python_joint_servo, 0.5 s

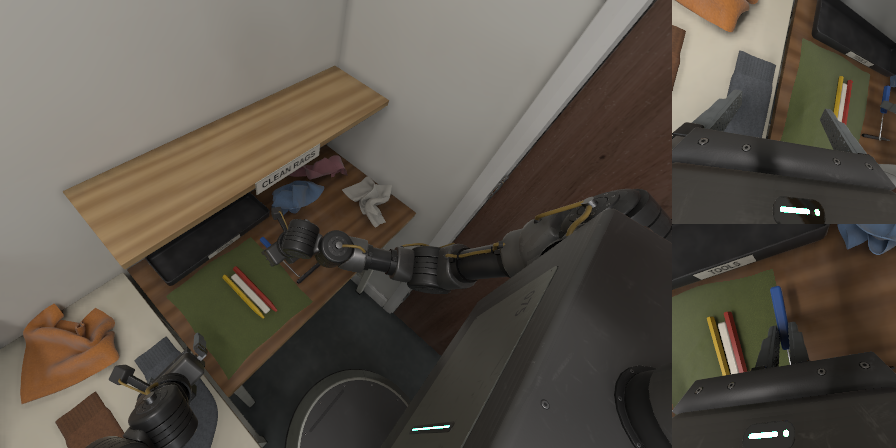R joints 20 6 -37 87 4 -78 35, 576 -108 65, 47 -1 -88, -3 -100 0, 14. L joints 23 46 -49 116 -40 -53 107, 493 232 119, 58 -21 -79, 0 -97 26, 110. Torso joints 865. Camera 224 172 868, 30 -49 -82, -73 -67 13
right.servo_j([0.345, 0.101, -0.640, 1.527, 0.069, -1.359, 0.609])
right.gripper.move(0.014)
left.servo_j([0.404, 0.798, -0.847, 2.023, -0.690, -0.923, 1.867])
left.gripper.move(0.110)
torso.move(0.865)

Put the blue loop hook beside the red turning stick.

right.servo_j([0.465, -0.035, -0.879, 1.335, 0.186, -1.344, 0.701])
right.gripper.move(0.007)
